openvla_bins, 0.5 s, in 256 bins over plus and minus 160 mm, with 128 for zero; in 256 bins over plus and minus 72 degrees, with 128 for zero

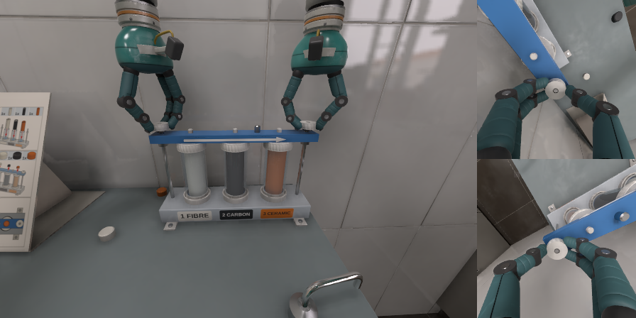R 141 -75 344, 2 92 40, -92 -14 36, 22, tips 0 -21 145, 12 18 146, -12 19 146. L -156 -71 332, 0 92 39, -55 33 -77, 22, tips 0 21 145, 12 -19 146, -12 -18 146. Base. Camera 1077, 0 -92 -39

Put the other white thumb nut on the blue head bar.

128 128 128 127 52 95 63 128 119 130 128 136 129 128 135 129 128 128 128 128 52 96 66 128 138 130 128 120 129 128 120 129 128 128 128
